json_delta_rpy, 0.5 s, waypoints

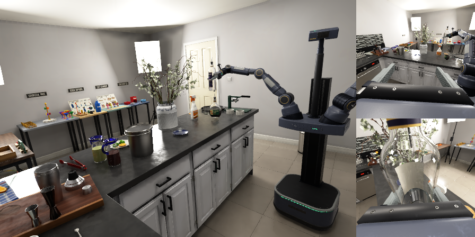R 353 -825 1346, 84 -39 -37, -42 -91 0, 73. L 343 303 1366, 46 -88 -11, -89 -45 -10, 110. Base. Camera 1912 430 1466, -63 -73 -25, -74 67 -8

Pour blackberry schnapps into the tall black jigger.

{"right": {"position": {"x": 6.5, "y": 10.3, "z": -2.7}, "rotation": {"roll": 0.0, "pitch": 0.0, "yaw": 1.5}, "grip": 0.58}, "left": {"position": {"x": 3.2, "y": -0.2, "z": -3.6}, "rotation": {"roll": 0.1, "pitch": 0.3, "yaw": 1.5}}, "base": {"forward": 0.0, "left": 0.3, "turn_left": 0.0}}
